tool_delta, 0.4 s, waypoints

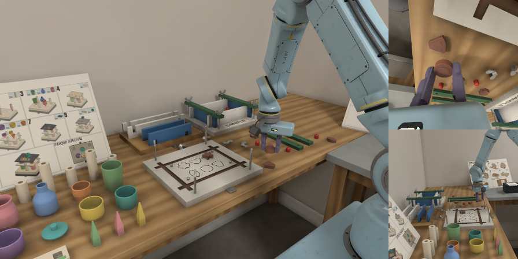R 226 395 795, 0 100 0, -91 0 42, 32. Camera 1251, 0 39 92, 100 1 0

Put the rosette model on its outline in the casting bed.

R610617501500500500498
